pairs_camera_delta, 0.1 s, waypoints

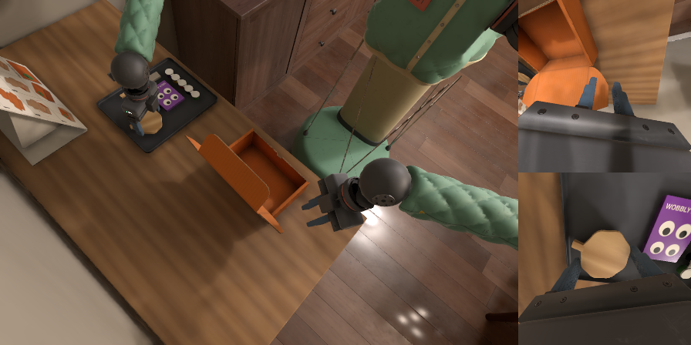R -337 -162 955, -11 42 90, 34 -83 43, 87. L 119 98 727, -52 39 76, 25 92 -30, 29. Base. Camera 866, 11 -42 -90

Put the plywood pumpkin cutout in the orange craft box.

R: position x=+36 y=-8 z=-30 rotation rx=-0.3 ry=+0.3 rz=+0.0 grip=-9 | L: position x=+1 y=+0 z=+0 rotation rx=+0.0 ry=-0.2 rz=-0.3 | base forward=+0 left=+0 turn_left=+0.0
